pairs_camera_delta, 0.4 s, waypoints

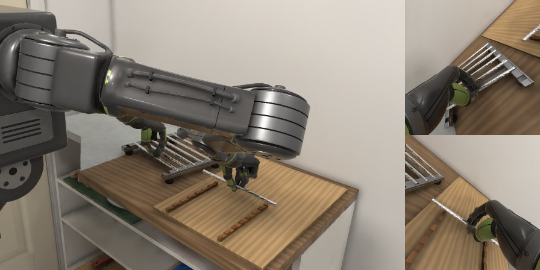R 88 129 982, 7 87 49, 66 -41 63, 4, tips 16 38 123, 23 57 125, 6 57 124, -10 40 60, -21 40 54. L -144 54 1157, 4 91 42, -78 29 -56, 0, tips 15 -41 122, 22 -54 124, 6 -55 124, -10 -41 58, -21 -41 52. Base. Camera 524, 4 -93 -37

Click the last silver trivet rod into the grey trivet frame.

R: position x=+1 y=-5 z=-2 rotation rx=+0.0 ry=+0.0 rz=-0.1 grip=-4 thumb thumb_x=+2 thumb_y=+18 thumb_z=-7 index index_x=-1 index_y=-9 index_z=-4 middle middle_x=-1 middle_y=-9 middle_z=-4 ring ring_x=+0 ring_y=+1 ring_z=-3 little little_x=+0 little_y=+1 little_z=-2 | L: position x=-1 y=-1 z=-1 rotation rx=+0.0 ry=-0.1 rz=+0.1 grip=+6 thumb thumb_x=+0 thumb_y=+6 thumb_z=+2 index index_x=+2 index_y=-3 index_z=+2 middle middle_x=+0 middle_y=-4 middle_z=+2 ring ring_x=+0 ring_y=+1 ring_z=+6 little little_x=+0 little_y=+2 little_z=+5
